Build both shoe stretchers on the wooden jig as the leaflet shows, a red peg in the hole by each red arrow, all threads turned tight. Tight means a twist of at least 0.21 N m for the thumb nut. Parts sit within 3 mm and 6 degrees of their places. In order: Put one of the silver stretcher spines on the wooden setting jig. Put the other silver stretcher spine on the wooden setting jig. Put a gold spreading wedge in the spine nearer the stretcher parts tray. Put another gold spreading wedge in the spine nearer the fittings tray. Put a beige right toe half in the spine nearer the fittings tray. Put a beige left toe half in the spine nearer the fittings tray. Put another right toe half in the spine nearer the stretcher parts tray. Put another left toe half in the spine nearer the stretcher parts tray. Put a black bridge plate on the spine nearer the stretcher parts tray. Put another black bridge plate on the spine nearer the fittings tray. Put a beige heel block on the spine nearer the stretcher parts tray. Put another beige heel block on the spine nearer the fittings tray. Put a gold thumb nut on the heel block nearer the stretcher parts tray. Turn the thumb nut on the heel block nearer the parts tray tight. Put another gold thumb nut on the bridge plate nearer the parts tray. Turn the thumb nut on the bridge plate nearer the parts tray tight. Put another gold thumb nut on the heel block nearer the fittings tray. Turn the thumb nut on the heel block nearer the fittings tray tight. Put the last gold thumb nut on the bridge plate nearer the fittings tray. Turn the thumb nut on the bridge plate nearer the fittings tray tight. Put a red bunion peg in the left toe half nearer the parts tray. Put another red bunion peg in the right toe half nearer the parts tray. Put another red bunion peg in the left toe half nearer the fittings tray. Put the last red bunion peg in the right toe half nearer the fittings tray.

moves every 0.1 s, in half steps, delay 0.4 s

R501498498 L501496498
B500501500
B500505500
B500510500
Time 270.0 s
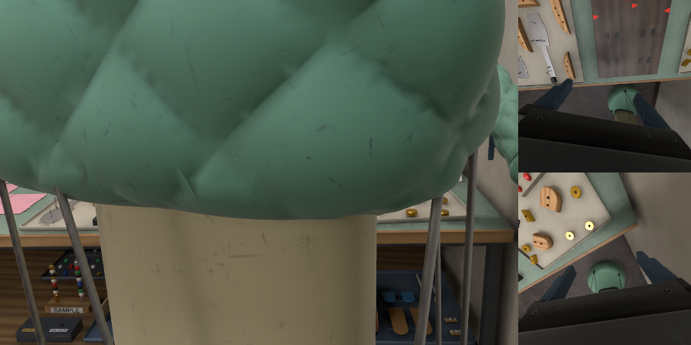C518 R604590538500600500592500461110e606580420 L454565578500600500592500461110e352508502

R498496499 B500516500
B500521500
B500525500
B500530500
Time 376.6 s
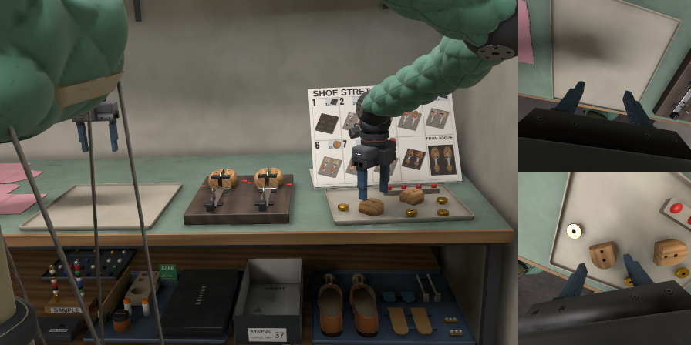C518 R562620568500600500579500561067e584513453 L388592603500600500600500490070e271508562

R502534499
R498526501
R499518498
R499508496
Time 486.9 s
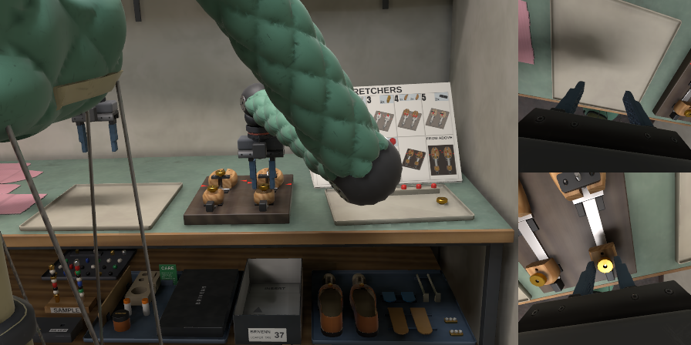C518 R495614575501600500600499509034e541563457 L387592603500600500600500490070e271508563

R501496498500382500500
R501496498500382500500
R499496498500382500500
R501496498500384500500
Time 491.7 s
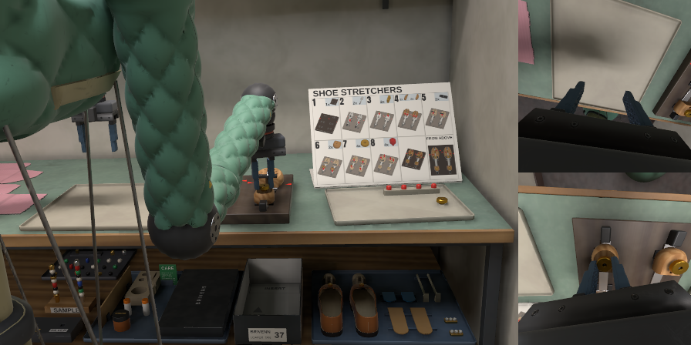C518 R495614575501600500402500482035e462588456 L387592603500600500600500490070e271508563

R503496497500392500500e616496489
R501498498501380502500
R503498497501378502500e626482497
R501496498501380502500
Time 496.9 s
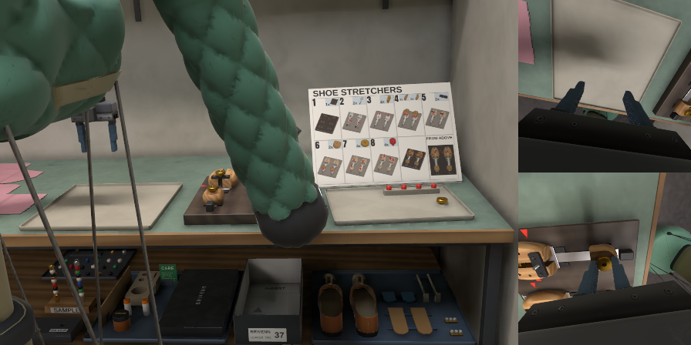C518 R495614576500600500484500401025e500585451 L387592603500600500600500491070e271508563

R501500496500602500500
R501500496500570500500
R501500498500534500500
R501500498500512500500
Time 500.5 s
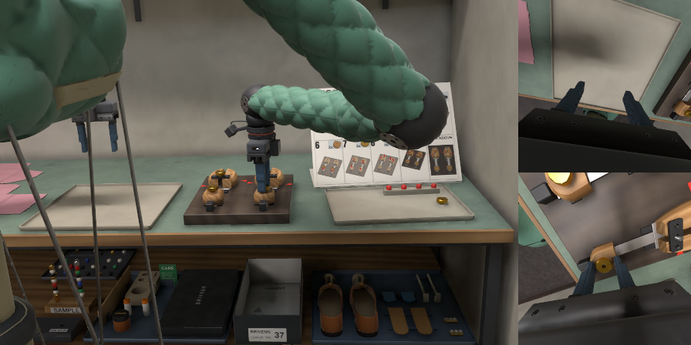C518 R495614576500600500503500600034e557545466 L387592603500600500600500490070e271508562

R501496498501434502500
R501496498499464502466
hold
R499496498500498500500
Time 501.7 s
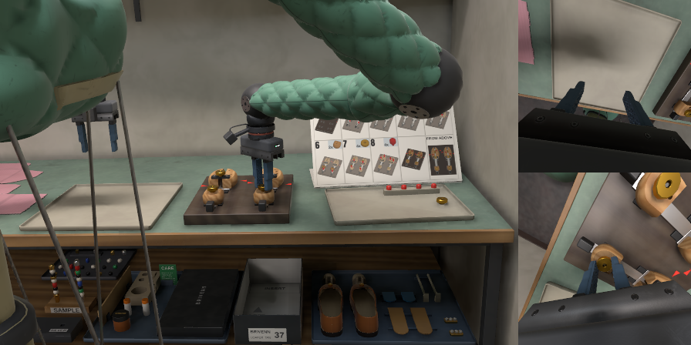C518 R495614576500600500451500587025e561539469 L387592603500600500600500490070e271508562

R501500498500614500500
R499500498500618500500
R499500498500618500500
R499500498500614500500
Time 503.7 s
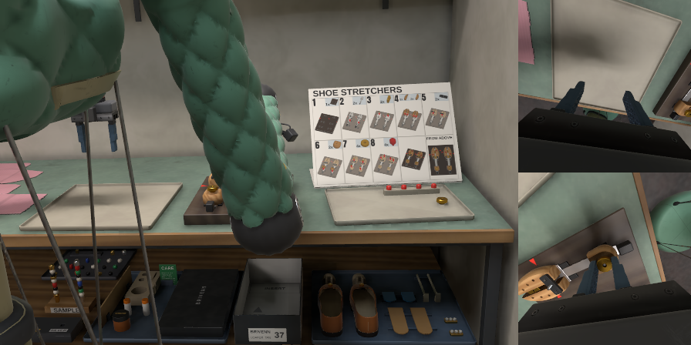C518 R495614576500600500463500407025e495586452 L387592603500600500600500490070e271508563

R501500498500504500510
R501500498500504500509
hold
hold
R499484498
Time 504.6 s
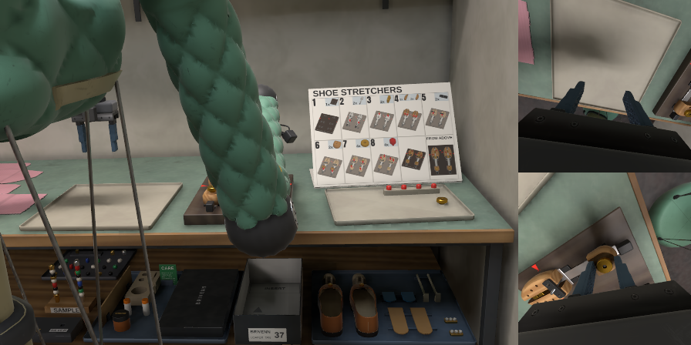C518 R495614575500600500460500408034e494586452 L387592603500600500600500490070e271508563

R606484498500460500500e588468510
R612494497500458500503e590464507
R610496497500460500500e587462506
R608496498501460502500e583460505
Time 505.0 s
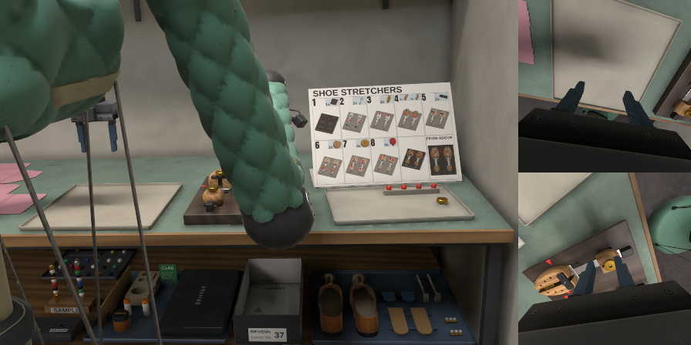C518 R506605576501600500475500403034e505583453 L387592603500600500600500490070e271508563

R608496500501460502500
R608496500500460500503
R606496498500460500500
R608498498500460500500
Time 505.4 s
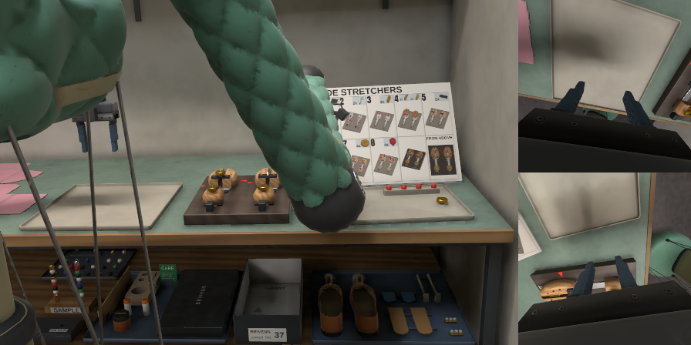C518 R530605576500600500506500400037e525575452 L388592603500600500600500490070e271508563

R610498499502460499500
R610498497502460499500
R610496497500460500500
R606498498500460500500
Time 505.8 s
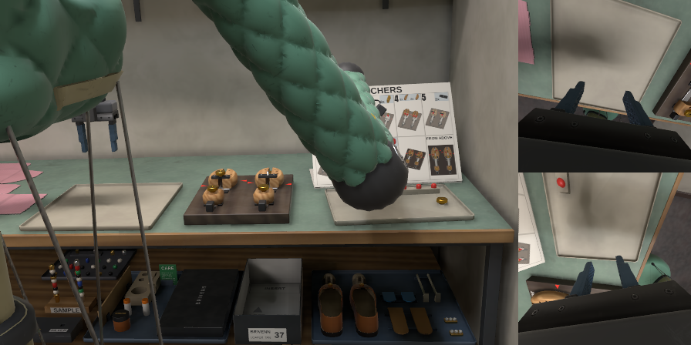C518 R553604576500600499536500407040e540566451 L387592603500600500600500490070e271508562

R606498498502460499500
R606506498502460499500
R604514499500460500500
R598530499500462500500
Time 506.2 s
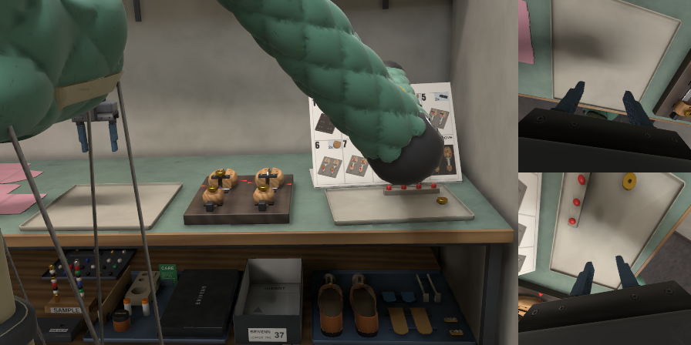C518 R577605576500600499563500422040e552556452 L388592603500600500600500490070e271508562

R583548499502466499500
R560556497501474498500
R530548497501484498500
R508532498501492498500
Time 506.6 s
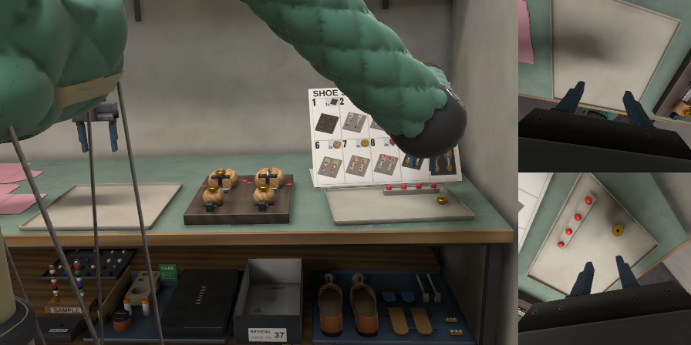C518 R599609576499600500583500444040e559547456 L388592603500600500600500490070e271508562

hold
R498500499500500500500
hold
hold
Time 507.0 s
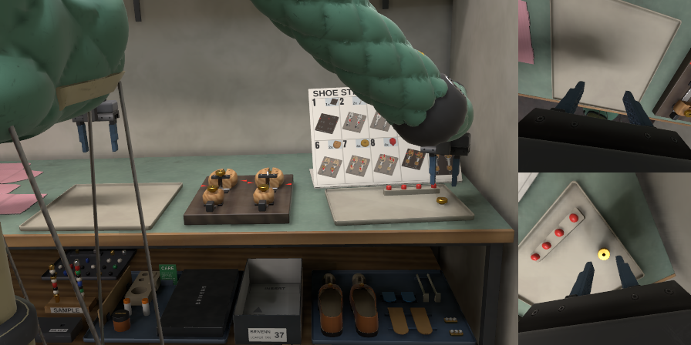C518 R608620576500600500590500456040e559546460 L388592603500600500600500490070e271508562

Re508484519
Re521468515
Re527460515
Re528458517
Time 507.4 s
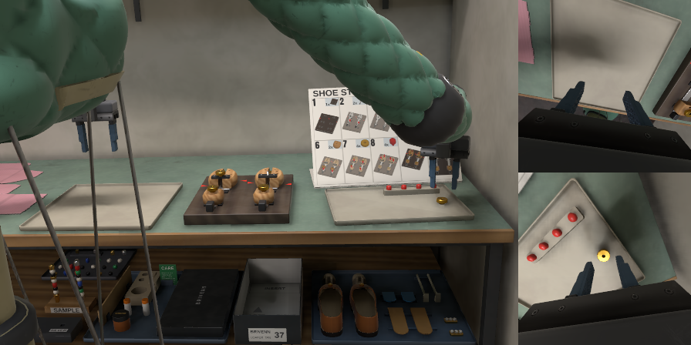C518 R608620576500600500590500456040e559546460 L388592603500600500600500490070e271508562

R499496496e524460518
Re523458520
Re519460524
Re518460526
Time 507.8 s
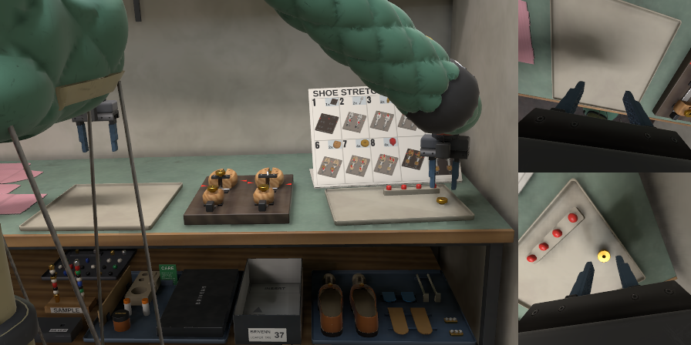C518 R608620576500600500590499456040e566539459 L388592603500600500600500490070e271508562

Re516460527
Re513462530
Re511464530
Re505472530
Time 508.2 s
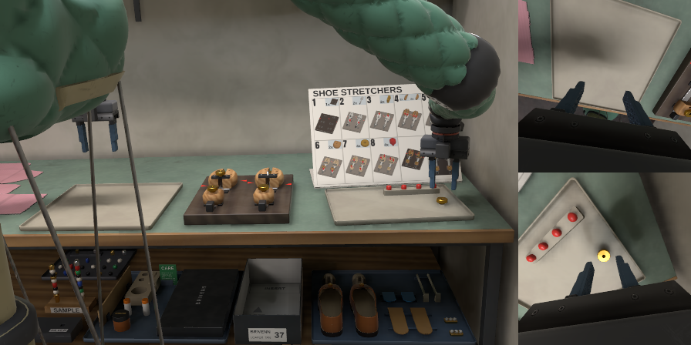C518 R608620576500600500590499456040e573529459 L388592603500600500600500490070e271508562

hold
hold
hold
hold
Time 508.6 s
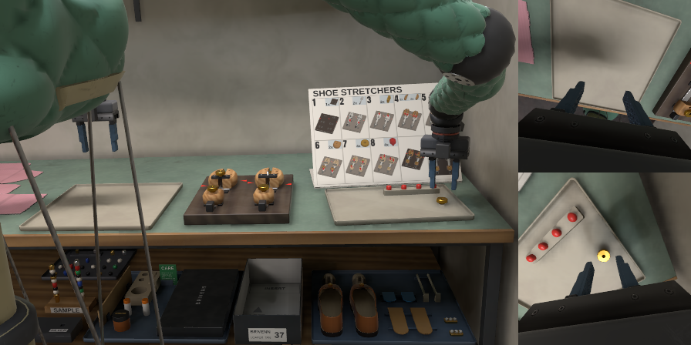C518 R608620576500600500590500456040e577521460 L388592603500600500600500490070e271508562

R498520499500506500500
R496542501500512500500
R496542501500510500500
R498528501502506499460
R499512498
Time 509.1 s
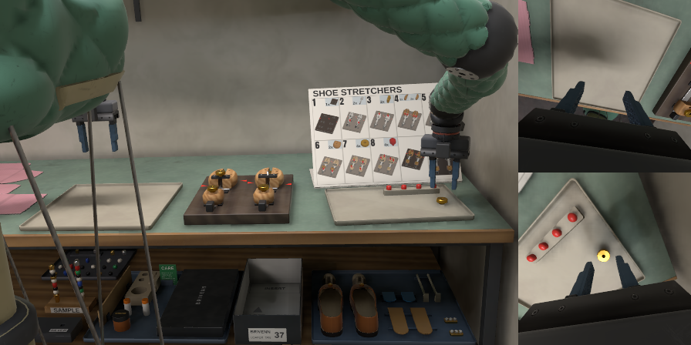C518 R608620576500600500590500456040e577521461 L388592603500600500600500490070e271508562

R499500496500500500500
hold
hold
hold
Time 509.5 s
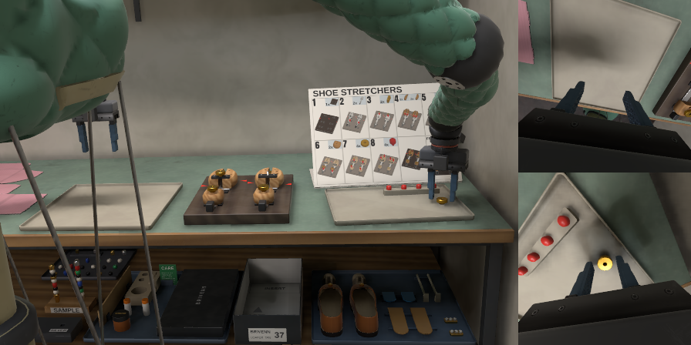C518 R608629577500600500587500450040e574525463 L388592603500600500600500490070e271508562

R500492500
R500472500
R498446499500496500500e510480505
R485420500500476500500e520466498
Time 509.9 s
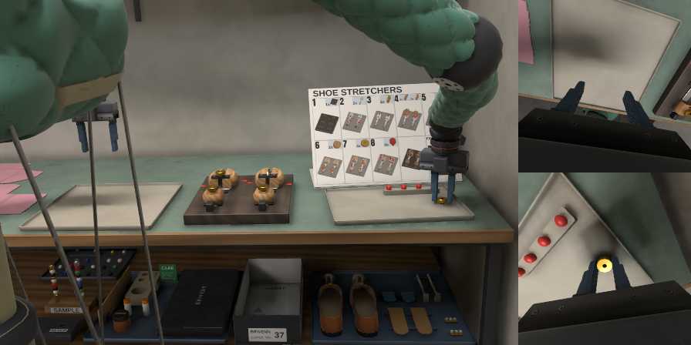C518 R608629577500600500587500450026e574525464 L388592603500600500600500490070e271508562

R470404505500454500500
R445414510500434500500
R422432519500418500500
R409454522498410501500
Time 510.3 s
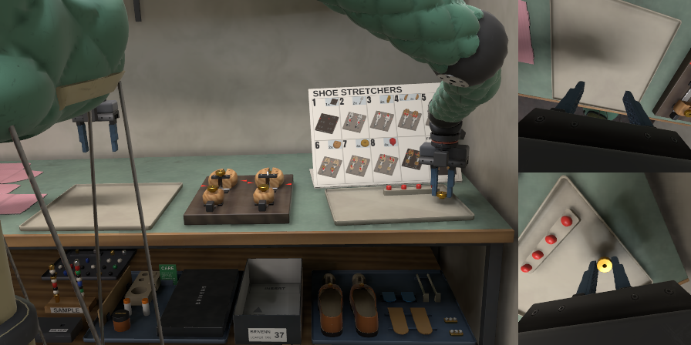C518 R608622577500600500588500453026e578520460 L388592603500600500600500490070e271508562

R405470525498410501500e492490536
R403482524501410502500e489494541
R407488523501410502500
R404492522500408500500
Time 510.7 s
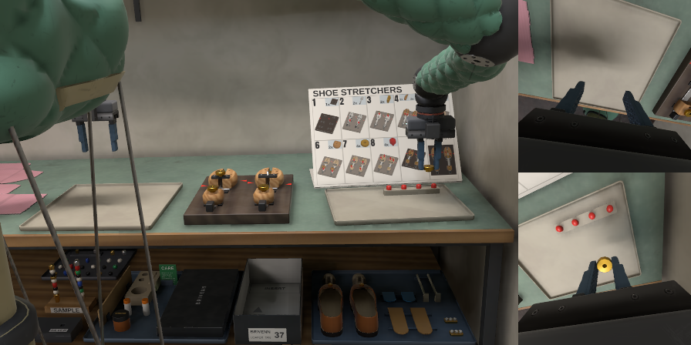C518 R594605580501600501600499505026e582514458 L388591602500600500600500491070e271508562

R402494522500408500500
R404496522500410500500
R403496524500408500500e474500555
R409496522500410500500e475498557
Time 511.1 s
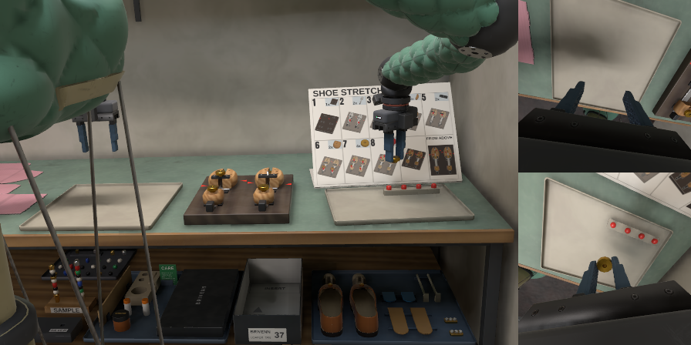C518 R574602586500600500574500567026e580512464 L388592603500600500600500490070e271508562

R407496523500410500500e471500558
R406498521500410500500e469504557
R406496521501410502500e467502560
R406498521501410502500
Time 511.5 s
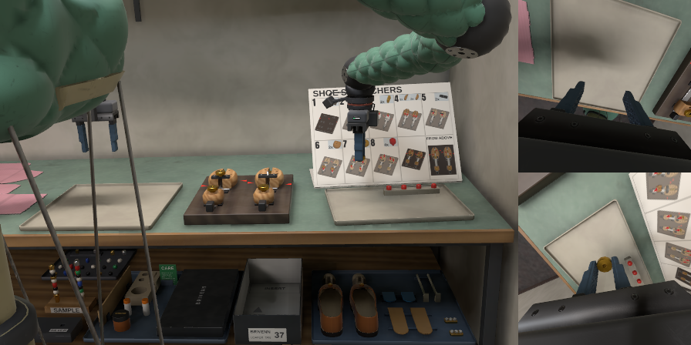C518 R553602591500600500514500599026e577512472 L388592603500600500600500490070e271508562

R407494523500410500500
R408496521500410500500
R408498521500410500500
R409496522502410501500e454498565
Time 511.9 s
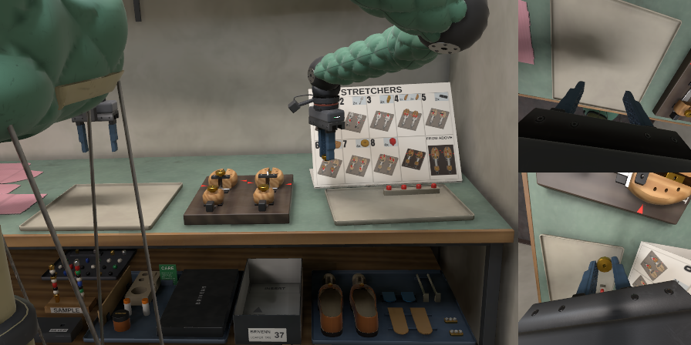C518 R532602597500600500448500585026e572511482 L387592603500600500600500490070e271508562

R412496519501416502500e454494563
R433496513500434500500
R453496510500454500500
R478498502500476500500
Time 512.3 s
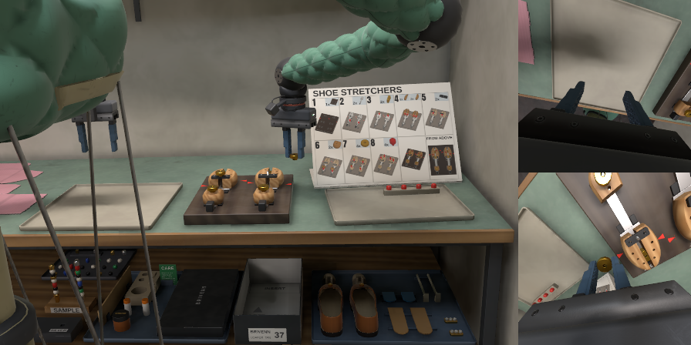C518 R511602602500600500405500532026e565511494 L387592603500600500600500490070e271508562

hold
hold
hold
R501518498
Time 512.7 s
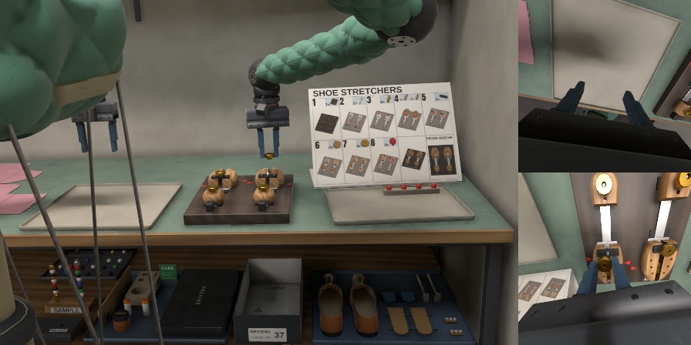C518 R498602606500600500401500489026e560509501 L387592603500600500600500490070e271508562

R502536499
R502536499
R504524499502500499500
R503514497
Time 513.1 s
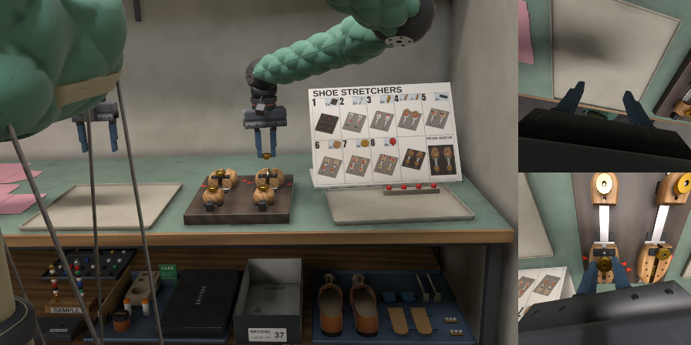C518 R498602606500600500401500488026e559510501 L388592603500600500600500490070e271508562

R501508496
R501508498
R501510498500508500500
R501506498500546500500
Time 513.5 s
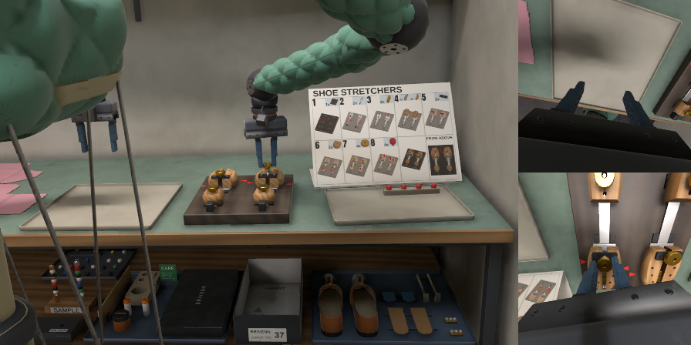C518 R498610606500600500401500488026e557513501 L387592603500600500600500491070e271508562

R501502498500588500500e484524501
R501498498502610499500
R501498498502612499500
R501498498501612502500
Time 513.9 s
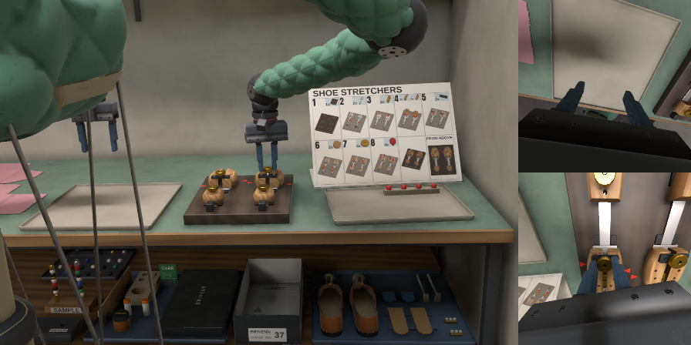C518 R498612606500600500400500494025e556516500 L387592603500600500600500490070e271508562

R501498498501612502500e479532500
R501498498500614500500
R501498498500612500500
R501498498502614499500
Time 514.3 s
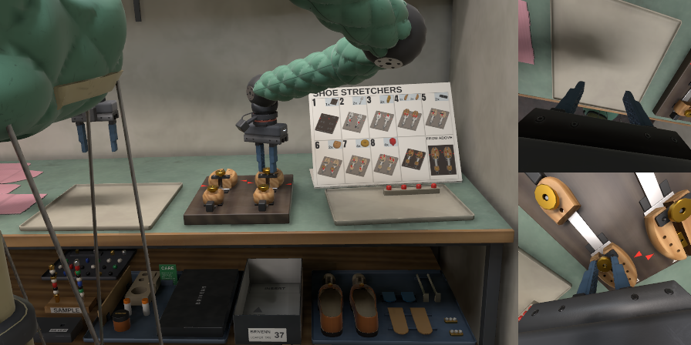C518 R498612606500600500426500567025e555522497 L387592603500600500600500490070e271508562

R501498498500612500500e476534497
R501498498500612500500
R501498498502612499500
R501498498502612501500
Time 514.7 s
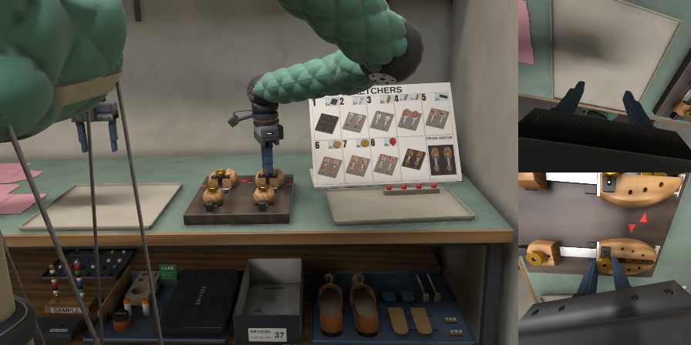C518 R498612606500600500503500600025e553528494 L387592603500600500600500490070e271508562

R501498498502614501500e470534496
R499498498500612500500
R499498498500618500500
R499498498502616499500
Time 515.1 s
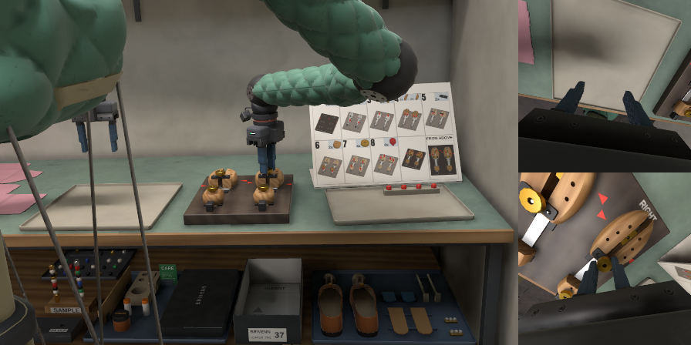C518 R498612606500600500577500564025e549536491 L387592603500600500600500490070e271508562

R501498498501616502500e462540497
R501498498501620502500
R499498498502620499500
R500498500502620499500e450540500
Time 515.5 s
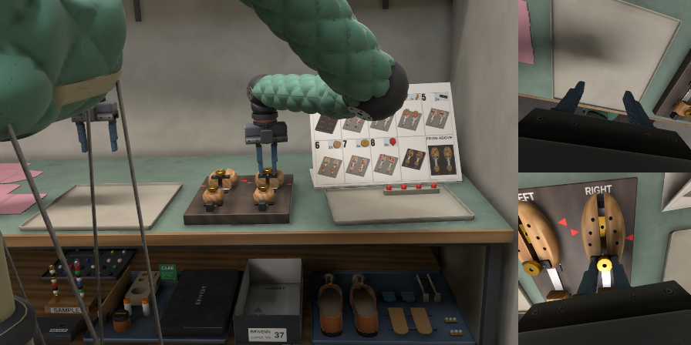C518 R498612606500600500599500484025e544544487 L387592603500600500600500490070e271508562

R500498500500620500500
R502498499501620502500
R502498499502618499500e441538498
R502498499502602499500
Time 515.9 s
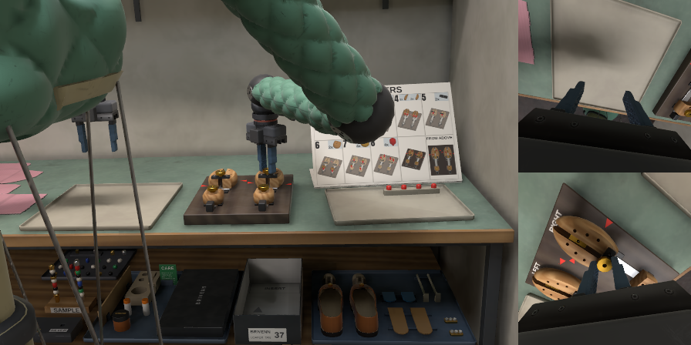C518 R498612606500600500550500413025e536553484 L387592603500600500600500490070e271508562

R502498499502572499500
R502498499502540499500
R501498498502518499500
hold
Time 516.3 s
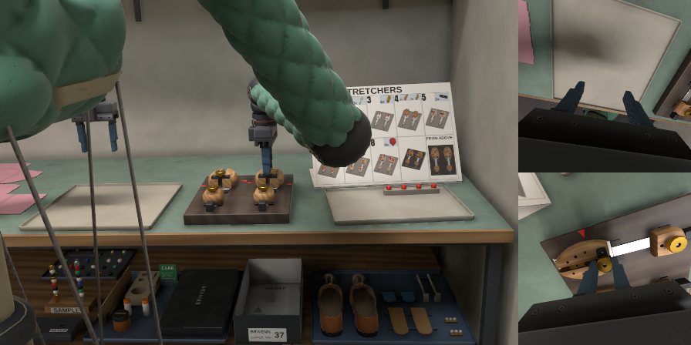C518 R498613606500600500464500407025e525562481 L387592603500600500600500490070e271508563

hold
R502498499500498500510
R502498499500500500509
hold
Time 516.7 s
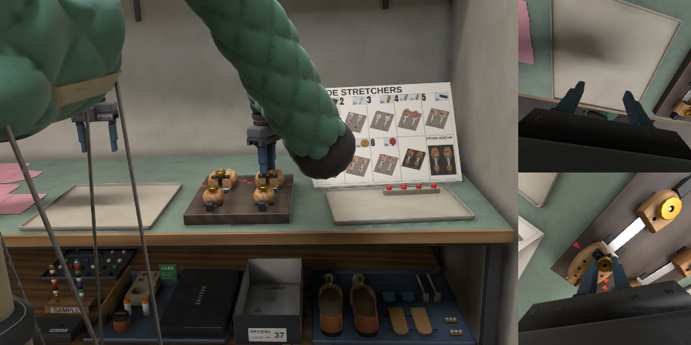C518 R498613606500600500440500420025e522564481 L387592603500600500600500490070e271508563

R499498498502498499500
R499496498502480499500e510486514
R499496498500440500500
R501496498500406500500
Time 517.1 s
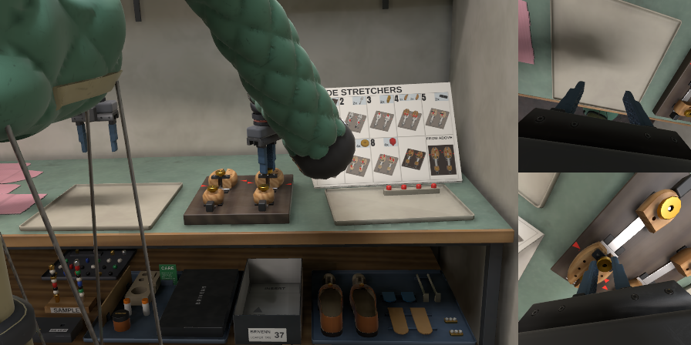C518 R499613606500600500440500420035e521564481 L387592603500600500600500490070e271508563

R499498496501392502500e545458525
R501496498501388502500
R501496498500390500500
R499496496500390500500
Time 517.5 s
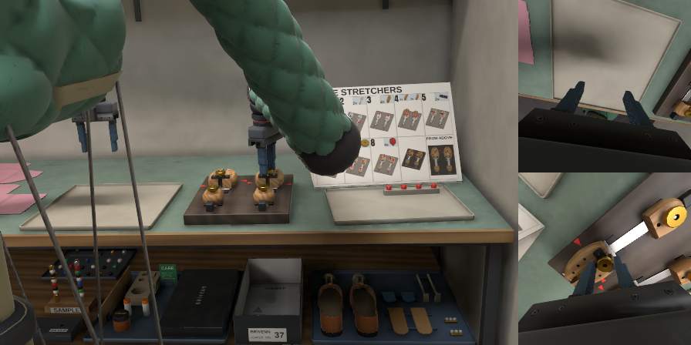C518 R498613606501600500467500406034e527560482 L387592603500600500600500490070e271508563

R499496496500390500500e529456529
R501496498498392501500
R501496498498388501500
R501496498501388502500
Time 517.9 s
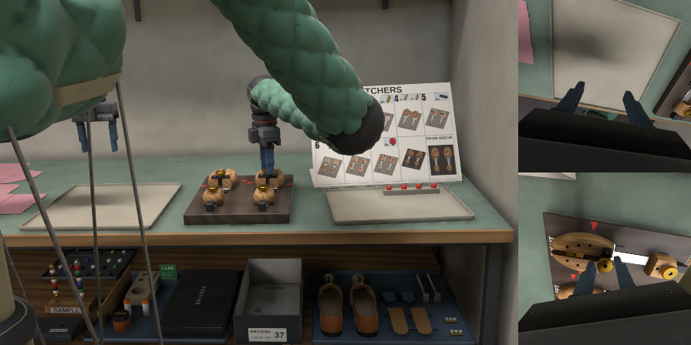C518 R498613606500600500548500412034e537552485 L388592603500600500600500490070e271508562

R501496496501392502500e519460528
R501496496500390500500
R501496498500390500500
R499496498500388500500
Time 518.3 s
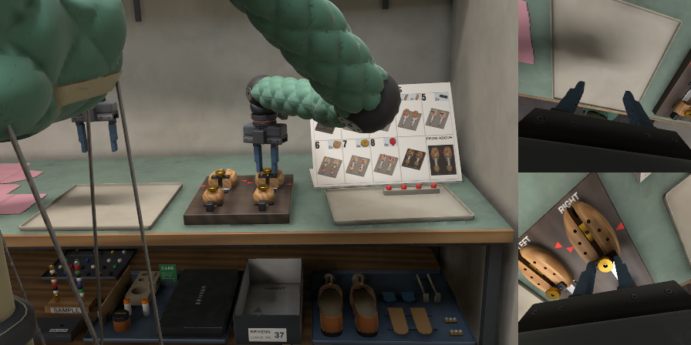C518 R498613606501600500597500476034e545543488 L387592603500600500600500490070e271508562

R501494498500390500500
R501496496500390500500e508464529
R501496498500392500500
R503496497500390500500
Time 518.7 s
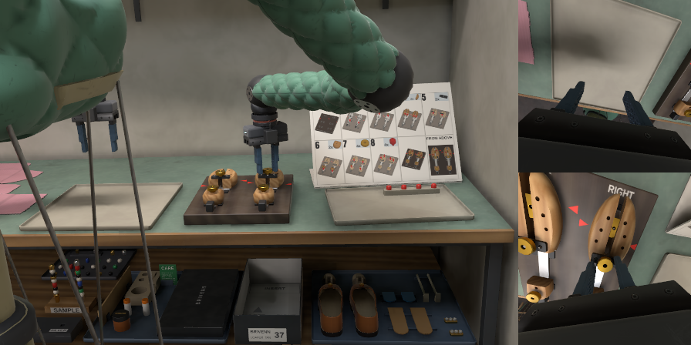C518 R498613606500600500583500556034e550535492 L387592603500600500600500490070e271508562

R501496498500388500500
R501496498500388500500
R499498498500388500500e498470528
R501496498500402500500
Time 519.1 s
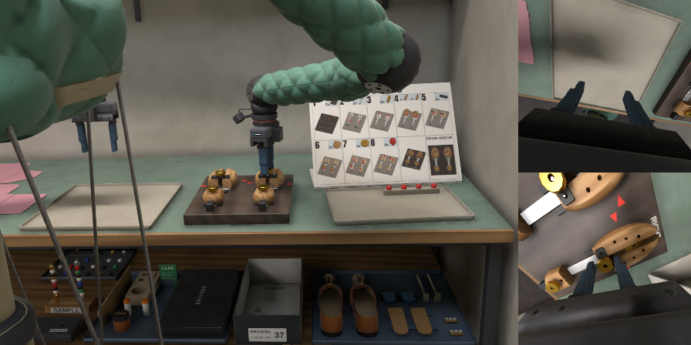C518 R498613606500600500515500599034e553527495 L387592603500600500600500490070e271508562

R499496498500432500500
R499498496500462500466
hold
hold
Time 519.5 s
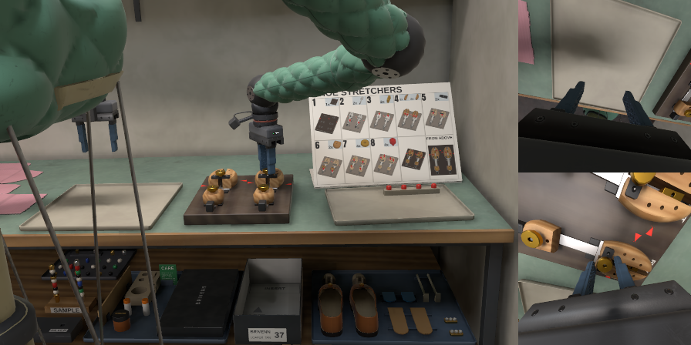C518 R498613606500600500437500578034e556520498 L387592603500600500600500490070e271508562

R501496498500500500500
R501496498500518500500
R501496498500562500500
R501498498500598500500
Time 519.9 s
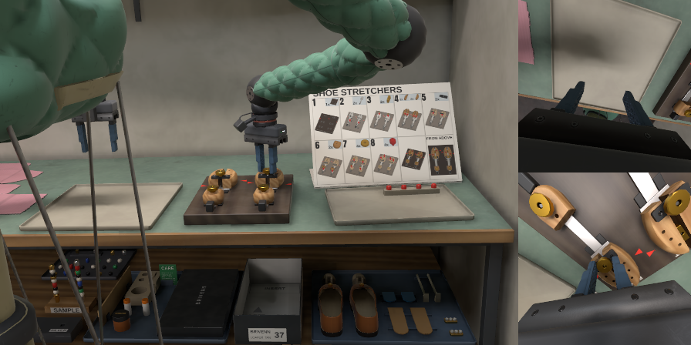C518 R498613606500600500420500560025e556519498 L387592603500600500600500490070e271508562

R501498498500610500500e479530498
R501498498500610500500
R501498498500614500500
R501498498500616500500
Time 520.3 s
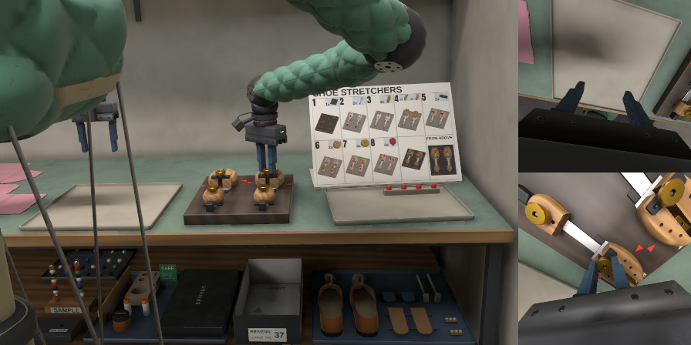C518 R498613606500600500442500581025e555523497 L387592603500600500600500490070e271508562

R501498498500612500500e475532499
R501498498501612502500
R501498498501612502500
R501498496500612500500
